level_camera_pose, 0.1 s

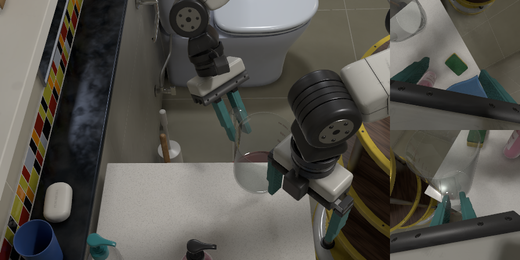R 37 873 643, 33 84 -43, -79 0 -61, 22. L 130 781 412, 0 100 0, 68 0 -73, 110. Camera 1892, -5 80 60, 100 6 0
R509718411533584457421500439022 L532695353500600500568500427110

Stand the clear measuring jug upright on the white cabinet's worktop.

R508726404531579447414499449000
